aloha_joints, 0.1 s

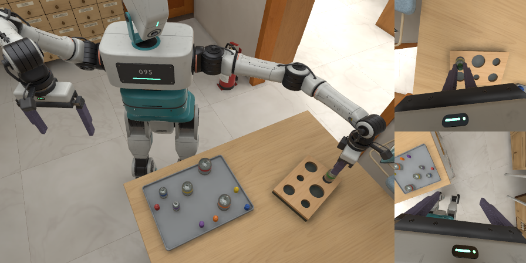R joints 145 28 -118 79 135 -102 44, 439 -178 1230, 0 0 -100, 0 -100 0, 128. L joints 90 79 -83 47 -95 95 -158, 372 720 955, 0 1 -100, 82 -58 -1, 18. Torso joints 362. Base. Camera 918 208 1871, -61 -2 -80, -4 100 1
[1.579, 1.372, -1.457, 0.812, -1.661, 1.658, -2.750, 0.14, 2.528, 0.485, -2.054, 1.376, 2.363, -1.781, 0.766, 1.00, 0.362, 0.000, 0.000, 0.000]

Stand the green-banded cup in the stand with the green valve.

[1.550, 1.377, -1.461, 0.819, -1.638, 1.631, -2.746, 0.00, 2.528, 0.485, -2.054, 1.376, 2.363, -1.781, 0.766, 1.00, 0.362, 0.000, 0.000, 0.000]
